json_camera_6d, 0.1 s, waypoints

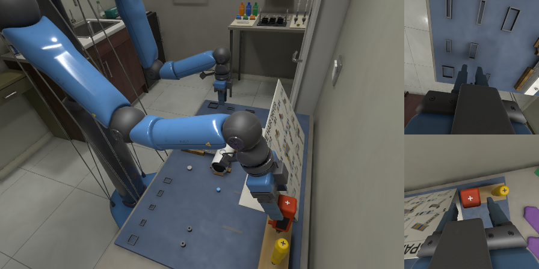R 181 157 533, 47 74 48, -36 66 -66, 70. L 99 -163 1073, 8 73 67, -36 65 -67, 22. Base. Camera 1566, -8 -73 -68
{"right": {"position": [0.181, 0.157, 0.533], "rotation": [0.805, -0.138, -0.576, -0.360, 0.659, -0.660], "gripper": 0.070}, "left": {"position": [0.099, -0.163, 1.073], "rotation": [0.930, 0.190, -0.314, -0.359, 0.652, -0.668], "gripper": 0.022}, "base": [0.000, 0.000, 0.000]}

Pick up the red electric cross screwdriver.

{"right": {"position": [0.205, 0.196, 0.557], "rotation": [0.808, -0.148, -0.570, -0.352, 0.654, -0.669], "gripper": 0.070}, "left": {"position": [0.099, -0.162, 1.073], "rotation": [0.930, 0.191, -0.313, -0.358, 0.654, -0.666], "gripper": 0.022}, "base": [0.001, 0.000, 0.000]}
